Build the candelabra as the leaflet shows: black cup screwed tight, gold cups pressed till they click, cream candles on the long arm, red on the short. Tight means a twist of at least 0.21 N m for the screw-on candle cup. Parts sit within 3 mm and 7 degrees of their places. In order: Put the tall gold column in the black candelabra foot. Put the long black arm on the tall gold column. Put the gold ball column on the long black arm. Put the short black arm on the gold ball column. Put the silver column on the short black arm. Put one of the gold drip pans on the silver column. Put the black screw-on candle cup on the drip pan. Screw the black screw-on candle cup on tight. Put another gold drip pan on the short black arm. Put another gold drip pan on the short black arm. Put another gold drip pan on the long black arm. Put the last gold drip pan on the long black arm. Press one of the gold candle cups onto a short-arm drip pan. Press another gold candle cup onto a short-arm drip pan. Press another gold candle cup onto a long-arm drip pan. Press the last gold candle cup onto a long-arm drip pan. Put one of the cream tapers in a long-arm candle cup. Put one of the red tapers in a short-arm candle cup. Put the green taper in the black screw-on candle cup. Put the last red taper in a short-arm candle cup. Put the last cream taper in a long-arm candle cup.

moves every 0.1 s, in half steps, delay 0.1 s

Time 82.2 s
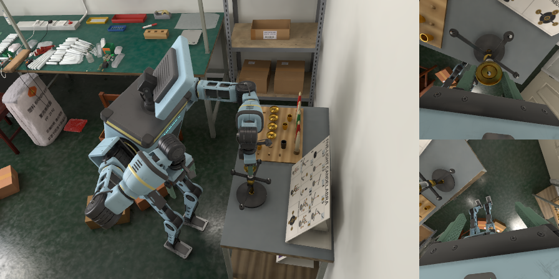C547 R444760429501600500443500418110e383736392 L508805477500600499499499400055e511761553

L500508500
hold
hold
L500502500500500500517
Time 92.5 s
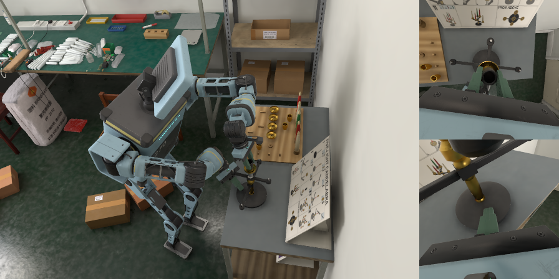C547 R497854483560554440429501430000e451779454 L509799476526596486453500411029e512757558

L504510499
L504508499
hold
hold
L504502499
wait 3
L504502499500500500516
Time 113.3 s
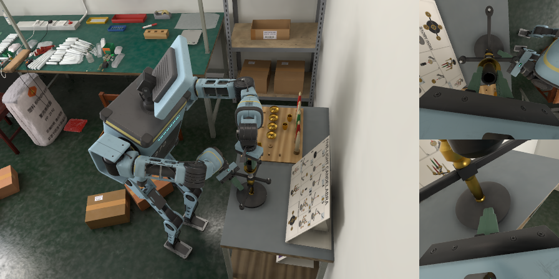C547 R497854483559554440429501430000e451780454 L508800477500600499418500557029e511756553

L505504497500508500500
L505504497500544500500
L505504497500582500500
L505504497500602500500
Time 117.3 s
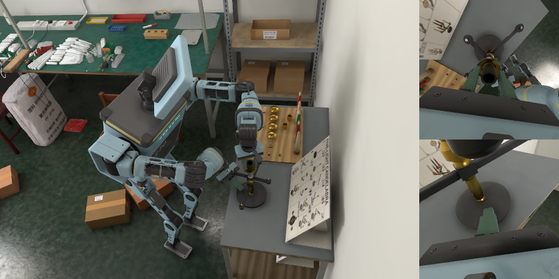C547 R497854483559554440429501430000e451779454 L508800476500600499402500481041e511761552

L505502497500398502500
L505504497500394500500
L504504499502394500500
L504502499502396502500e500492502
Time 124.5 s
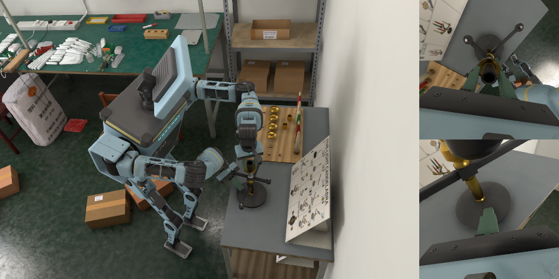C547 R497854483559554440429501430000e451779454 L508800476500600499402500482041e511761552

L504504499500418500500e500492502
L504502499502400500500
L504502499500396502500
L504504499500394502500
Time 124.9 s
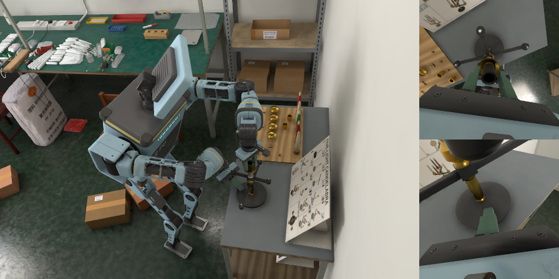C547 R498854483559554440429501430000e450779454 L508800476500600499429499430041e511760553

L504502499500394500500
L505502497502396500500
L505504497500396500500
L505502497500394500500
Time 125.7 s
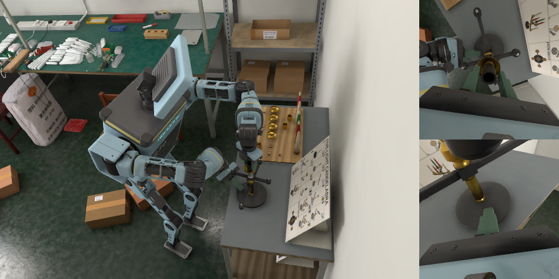C547 R498854483560554440429501430000e450779454 L508800476500600499570499429041e511760553

L504502499500394502500
L506500497500394502500
L506502497502396500500
L504504499502396500500
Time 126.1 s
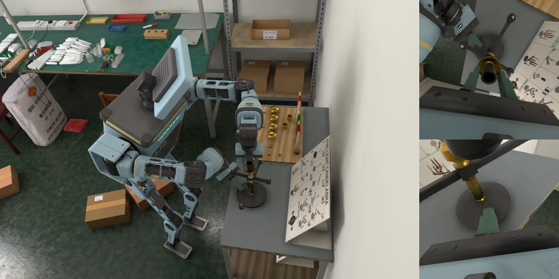C547 R498854483560554440429501430000e451779454 L508800476500600499600500500041e511759553

L502504498500394500500
L504504499500394500500
L506502499500394502500
L505502497500396502500
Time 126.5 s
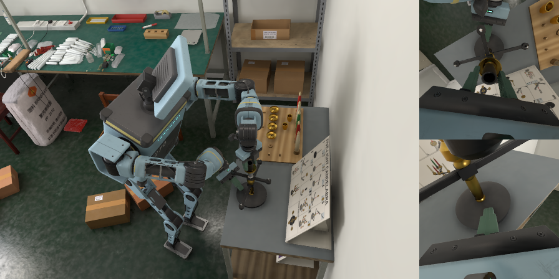C547 R497854483560554440429501430000e451779454 L508800476500600499571501571041e511759553

L505504497500396500500e498488498
L504504499502396500500
L504502499500394502500
L504504499500394502500
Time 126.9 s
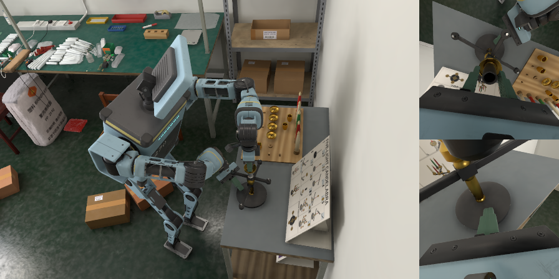C547 R498854483559554440429501430000e451779454 L508800476500600499501501600041e511757553

L504504499502396500500
L504502499502394500500
L505502497500402500500
L505502497500438500500
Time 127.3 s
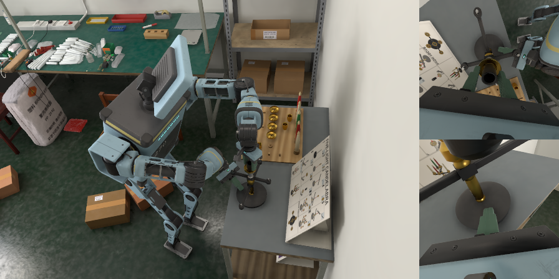C547 R497854483559554440429501430000e451779454 L508800476500600499430501571041e511756553

hold
hold
L504502499500500502475
hold
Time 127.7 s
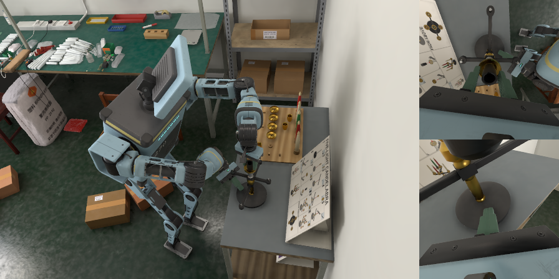C547 R497854483559554440429501430000e451779454 L508800476500600499418501557041e511756553

L504504499
hold
L506504497500508500500
L506504497500544500500
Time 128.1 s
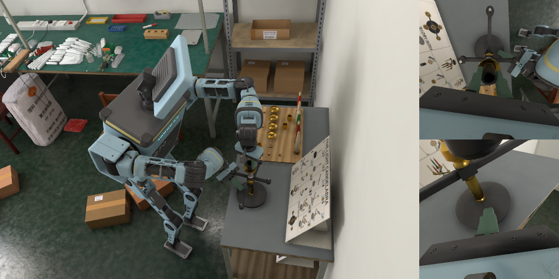C547 R497854483559554440429501430000e451779454 L508800476500600499418500557029e511756553

L506504497500582500500
L506504497500602500500
L506504497500606500500
L506504497500608500500
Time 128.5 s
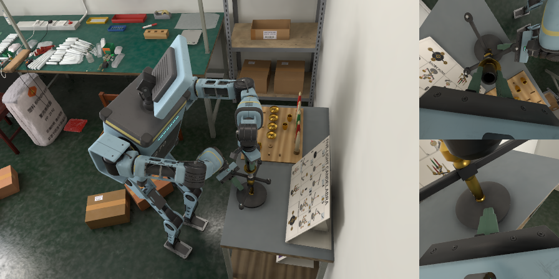C547 R497854483559554440429501430000e451779454 L508800476500600499465501594029e511757553

L506504497500608500500
L506504497498606500500
L506504497498606500500
L506504497498606500500
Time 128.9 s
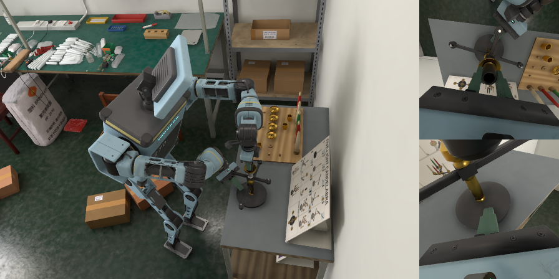C547 R497854483559554440429501430000e451779454 L508800477500600499541501591029e511758553

L506504497498606500500
L505504497498606500500
L505504497498608500500
L505504497500606500500
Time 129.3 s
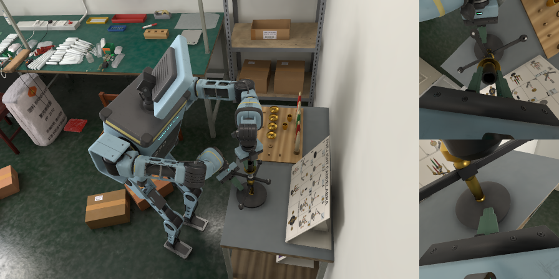C547 R497854483559554440429501430000e451779454 L508800477500600499594500535029e511759553

L505504497500606500500
L505504497500606502500
L505504497500606500500
L505504497500606500500
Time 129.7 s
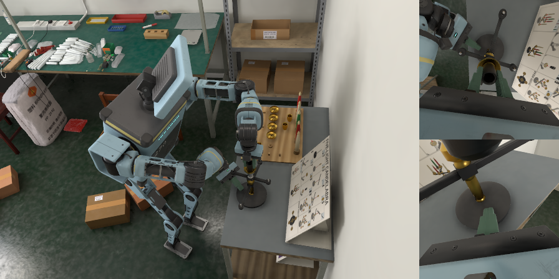C547 R497854483559554440429501430000e451779454 L508800477500600499591499458029e511760553

L505504497500606500500
L505504497500606500500
L505504497500606500500
L505504497500606500500
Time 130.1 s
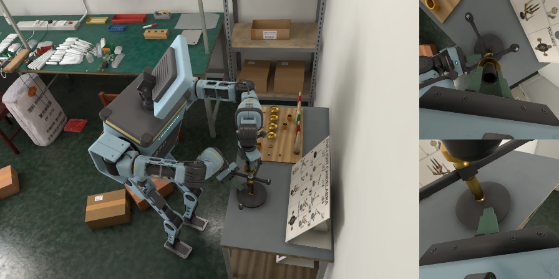C547 R497854483559554440429501430000e451779454 L508800477500600499544499410029e511760553

L505504497500606500500
L505504497500606500500
L505504497500608500500
L505504497500606500500
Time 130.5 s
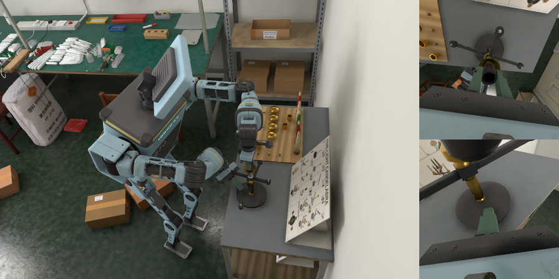C547 R497854483559554440429501430000e451779454 L508800476500600499468499405027e511761553

L505504497500606500500
L505504497500608500500
L505504497500600500500
L505504497500564500500
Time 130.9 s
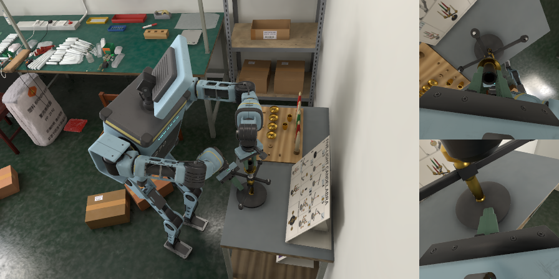C547 R497854483559554440429501430000e451779454 L508800477500600499407500464027e511761552

L505504497500526500500
hold
R504502499500500500500 L505502497500500500500
hold
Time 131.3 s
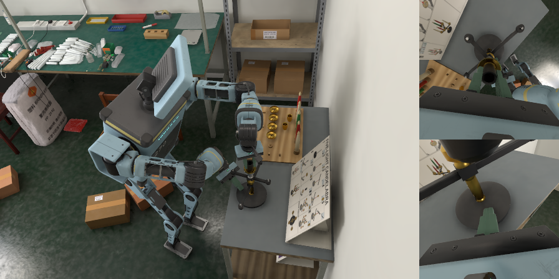C547 R497854483559554440429501430000e451779454 L508800476500600499402500481027e511761552

hold
hold
hold
hold
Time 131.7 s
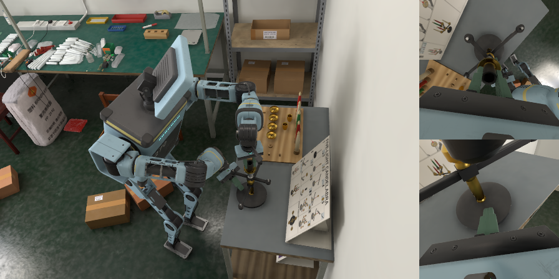C547 R498854483560554440429501430000e451779455 L508800476500600499402500481027e511761553

L502500498
hold
hold
hold
L500500500
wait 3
L500500500500500500519
hold
hold
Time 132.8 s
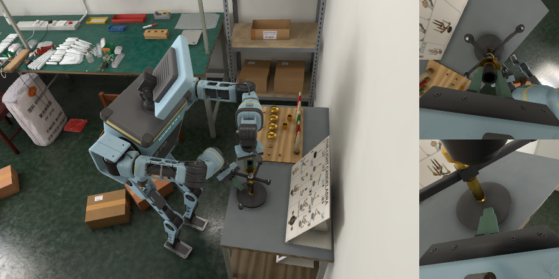C547 R498854483560554440429501430000e451779455 L508800476500600499402500481033e511761553

hold
hold
L502494498
L504484499
L504472499
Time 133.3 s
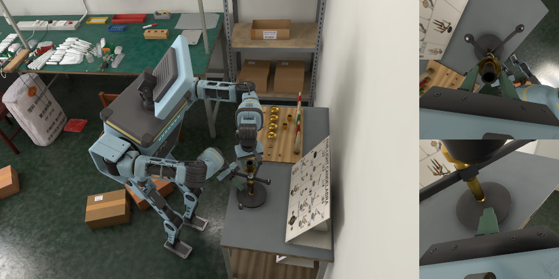C547 R498854483560554440429501430000e451779455 L508800476500600499402500481046e511761553

L502466498500498500500e496474497
L502470502e498468502
L503478508500496500500e501472510
L504484527500488502500e506482527
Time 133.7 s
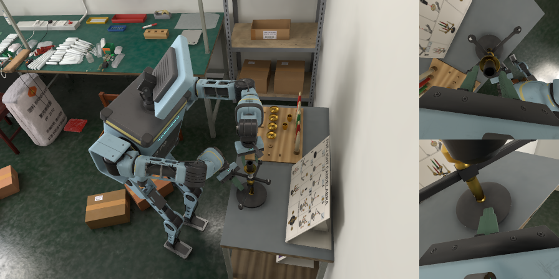C547 R498854483560554440429501430000e451779455 L508794476500600499402500480046e510756552

L510482546500482500525
L517490567500476500500
L521502580500470500500
L523514582500466500500
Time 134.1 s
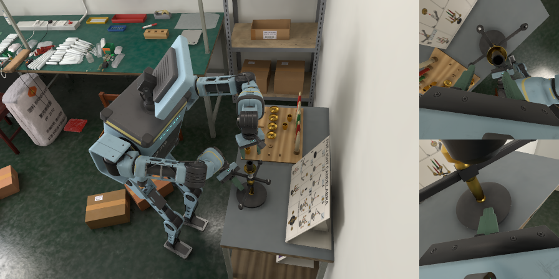C547 R498854483560554440429501430000e451779455 L511790486500600499405500468069e512753562

L524524574502464502500
L525532566502464502500
L526536562500464500500
L524538558500464500500
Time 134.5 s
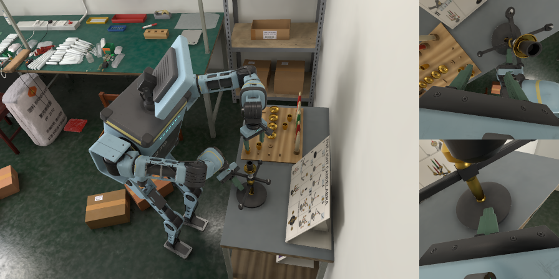C547 R498854483560554440429501430000e451779455 L515793500500600499415499447071e515756578

L525538556502464500500
L523536554502464500500
L523534554500464500500
L523536554500464500500
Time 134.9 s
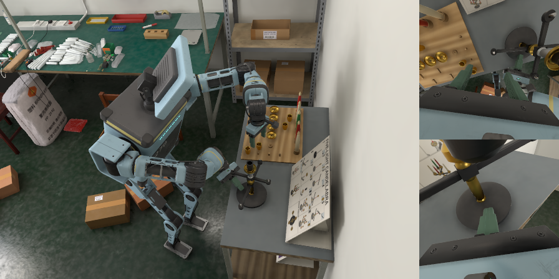C547 R498854483560554440429501430000e451779455 L521802514500600499435500424071e514761590

L521536553500464500500e489510551
L521536551500464500500e487508549
L523534552500464500500
L521536551500466500500
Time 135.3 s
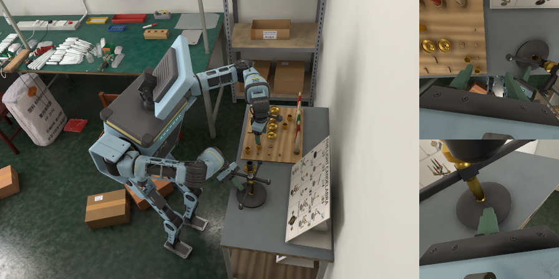C547 R498854483560554440429501430000e451779455 L525809524500600499455499411071e512764602

L521538553500464500500
L523538554500464500500
L523536554500464500500
L523538554500464500500
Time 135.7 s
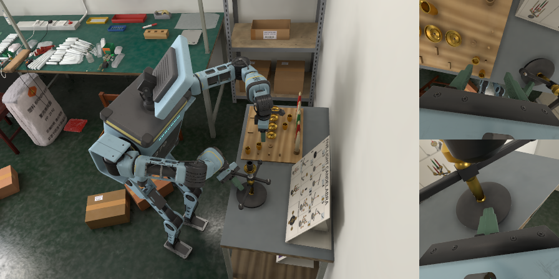C547 R498854483560554440429501430000e451779455 L531818537500600499484499401071e508767612

L523540556500464500500
L524542558500466500500
L526544562500466500500
L528548564500464500500
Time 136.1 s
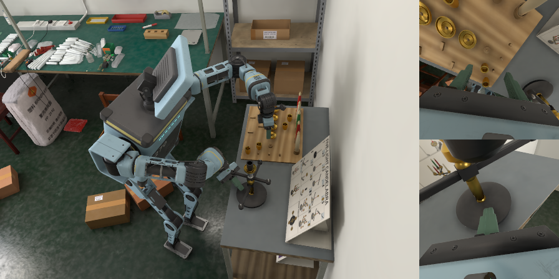C547 R498854483560554440429501430000e451779455 L536826549500600499511499401071e504770620

L529552567500464500500
L526550562500470500500
L521544553500476500500
L513534534500484500500
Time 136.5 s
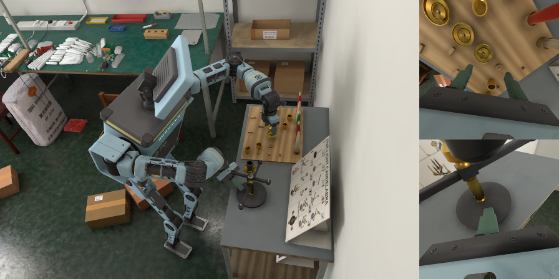C547 R498854483560554440429501430000e451779455 L541836562500600498533498406071e499772628

L508524517502492500500
L503512505
hold
L500502500
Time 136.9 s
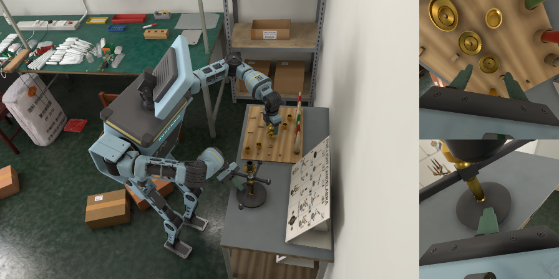C547 R498854483560554440429501430000e451779455 L544842568500600499543499410071e498774629

hold
L500500500
hold
hold
L496498501
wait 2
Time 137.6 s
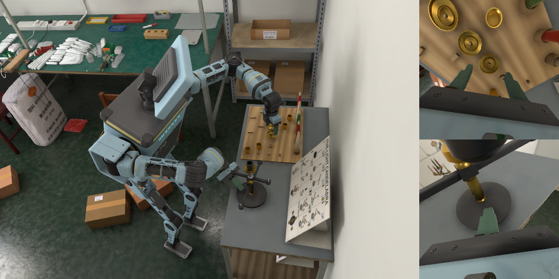C547 R498854483560554440429501430000e451779455 L543843568500600499543499410071e497774629

hold
L502508498e502494498
L502518498
L504532499
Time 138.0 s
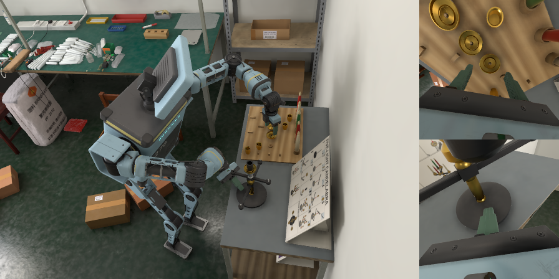C547 R498854483560554440429501430000e451779455 L543843568500600499543499410071e498773629

L506542499498500500500
L504542501
L502534500
L500524498
